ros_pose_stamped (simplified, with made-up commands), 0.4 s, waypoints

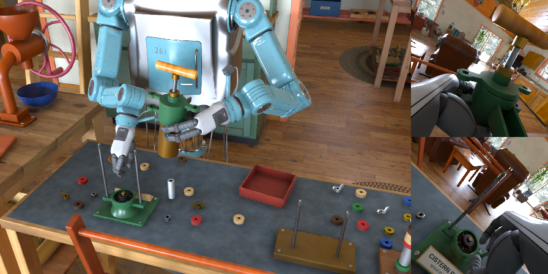R 493 -15 111, 0 0 -100, 100 1 0, 13, tips 17 27 106, 17 67 107, 6 43 74. L 554 163 332, 5 -95 -30, -100 -6 4, 46, tips 15 -17 124, 23 -77 125, 5 -79 125. Base. Camera 1319 493 788, -82 -26 -51, -30 95 0
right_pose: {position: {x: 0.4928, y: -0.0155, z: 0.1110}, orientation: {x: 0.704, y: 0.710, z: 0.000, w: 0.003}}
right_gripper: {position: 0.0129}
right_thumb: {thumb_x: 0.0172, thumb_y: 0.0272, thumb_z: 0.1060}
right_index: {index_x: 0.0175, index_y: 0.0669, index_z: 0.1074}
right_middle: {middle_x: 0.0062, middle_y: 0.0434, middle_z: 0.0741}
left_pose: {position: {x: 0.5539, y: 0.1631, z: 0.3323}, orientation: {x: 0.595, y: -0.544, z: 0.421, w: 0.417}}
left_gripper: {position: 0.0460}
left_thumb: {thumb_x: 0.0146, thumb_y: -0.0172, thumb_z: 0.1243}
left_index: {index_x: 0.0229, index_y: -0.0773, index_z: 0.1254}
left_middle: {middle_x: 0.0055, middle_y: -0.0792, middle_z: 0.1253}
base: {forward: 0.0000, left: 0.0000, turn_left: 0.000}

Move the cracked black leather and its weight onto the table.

right_pose: {position: {x: 0.5266, y: -0.0113, z: 0.1046}, orientation: {x: 0.704, y: 0.710, z: -0.001, w: 0.003}}
right_gripper: {position: 0.0131}
right_thumb: {thumb_x: 0.0172, thumb_y: 0.0269, thumb_z: 0.1062}
right_index: {index_x: 0.0174, index_y: 0.0670, index_z: 0.1075}
right_middle: {middle_x: 0.0059, middle_y: 0.0434, middle_z: 0.0749}
left_pose: {position: {x: 0.5531, y: 0.1634, z: 0.3353}, orientation: {x: 0.594, y: -0.544, z: 0.421, w: 0.416}}
left_gripper: {position: 0.0311}
left_thumb: {thumb_x: 0.0226, thumb_y: -0.0573, thumb_z: 0.1103}
left_index: {index_x: 0.0215, index_y: -0.0547, index_z: 0.1202}
left_middle: {middle_x: 0.0055, middle_y: -0.0585, middle_z: 0.1191}
base: {forward: 0.0002, left: 0.0000, turn_left: 0.000}
